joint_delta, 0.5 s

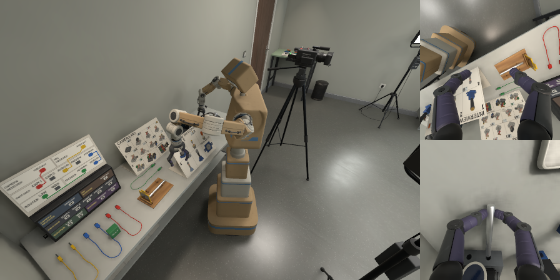R joints 75 61 -119 63 -44 14 -44, 351 -550 878, 5 7 -100, -80 59 0, 8, tips 0 -11 145, 0 13 145. L joints 135 43 -133 93 -80 31 -15, 398 395 1198, 0 0 -100, 83 55 0, 73, tips 0 45 146, 0 -45 147. Torso joints 650. Base. Camera 179 1218 2033, 3 -78 -63, -100 -4 0

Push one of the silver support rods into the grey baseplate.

R502488506506494491514492t500530482i500457469 L500500500500500500500501t500500500i500500500 B500500500
